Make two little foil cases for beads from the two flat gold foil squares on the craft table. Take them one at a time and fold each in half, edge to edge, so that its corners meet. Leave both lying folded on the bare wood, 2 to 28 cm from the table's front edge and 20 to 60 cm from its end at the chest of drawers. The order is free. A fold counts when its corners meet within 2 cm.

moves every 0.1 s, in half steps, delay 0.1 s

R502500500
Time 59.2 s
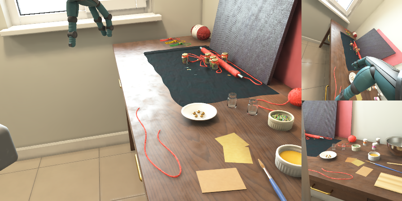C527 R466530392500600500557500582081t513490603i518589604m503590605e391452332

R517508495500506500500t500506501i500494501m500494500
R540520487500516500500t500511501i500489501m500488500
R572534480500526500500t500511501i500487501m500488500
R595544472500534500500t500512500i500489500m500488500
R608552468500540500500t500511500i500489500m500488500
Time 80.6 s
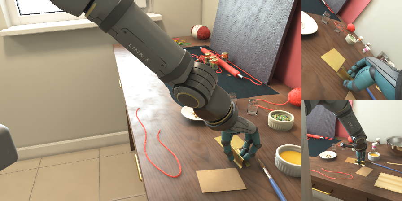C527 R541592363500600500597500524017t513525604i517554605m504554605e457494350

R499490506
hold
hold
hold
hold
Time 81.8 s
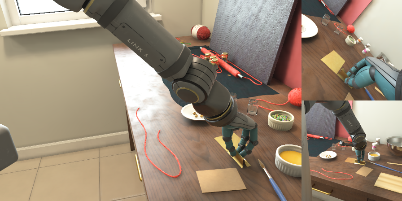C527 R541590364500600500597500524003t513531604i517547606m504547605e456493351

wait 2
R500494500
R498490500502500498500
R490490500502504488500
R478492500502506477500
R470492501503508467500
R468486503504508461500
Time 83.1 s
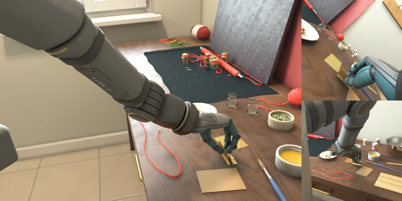C527 R533588365540592502591460513003t513531604i517547606m504547605e454498317

R463506508507510456500
R463510508507508456500
R464512506507508456500
R468514505506508461500
R474518504504508465500
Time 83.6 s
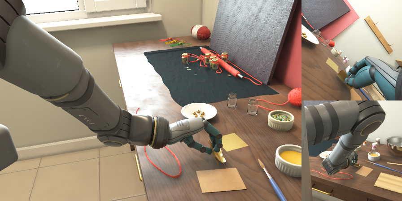C527 R526589366565576503575434505003t513531604i517547606m504547605e456510315

R485516505502506475500
R492514503
hold
hold
R500502500
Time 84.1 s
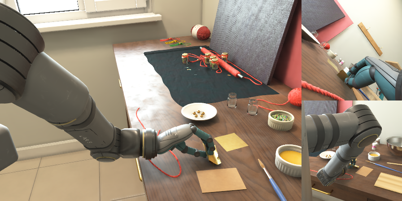C527 R525591366573568502568427503003t513531604i517547606m504547605e457516317

hold
hold
hold
Rt500496500
hold
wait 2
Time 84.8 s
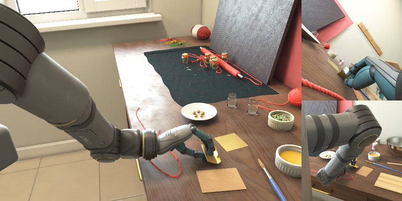C527 R525591366573568502568427503007t513528604i517547606m504547605e457516317

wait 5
R496500501
R490500500
R482498501
R478498500
R474498500
R474498500
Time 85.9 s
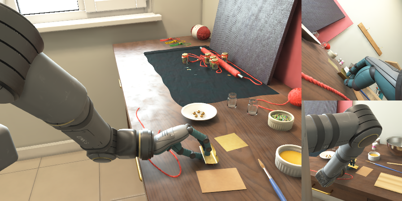C527 R522591366573568502568427503007t513528604i517547606m504547605e457515316

R480498499
hold
R496500501
hold
hold
